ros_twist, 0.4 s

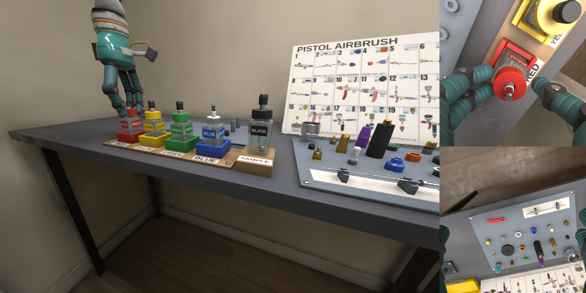R 352 -119 259, 0 0 -100, 0 100 0, 126, tips 0 -75 146, 12 74 147, -12 74 147. L 342 437 83, -1 -1 -100, -76 -64 1, 38, tips 0 28 145, 12 -27 147, -12 -27 146. Base. Head 34 20. Camera 169 52 121, 77 53 -35, 56 -83 0

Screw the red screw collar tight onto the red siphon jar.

right_twist: {linear: {x: 0.000, y: 0.000, z: 0.000}, angular: {x: 0.00, y: 0.00, z: 0.00}}
right_gripper: {position: 0.126}
right_thumb: {thumb_x: 0.000, thumb_y: 0.000, thumb_z: 0.000}
right_index: {index_x: 0.000, index_y: 0.000, index_z: 0.000}
right_middle: {middle_x: 0.000, middle_y: 0.000, middle_z: 0.000}
left_twist: {linear: {x: 0.004, y: -0.001, z: 0.000}, angular: {x: 0.01, y: 0.02, z: 2.19}}
left_gripper: {position: 0.038}
left_thumb: {thumb_x: 0.000, thumb_y: 0.000, thumb_z: 0.000}
left_index: {index_x: 0.000, index_y: 0.000, index_z: 0.000}
left_middle: {middle_x: 0.000, middle_y: 0.000, middle_z: 0.000}
cmd_vel: {linear: {x: 0.000, y: 0.000}, angular: {z: 0.000}}
head: {pan: 0.00, tilt: 0.00}
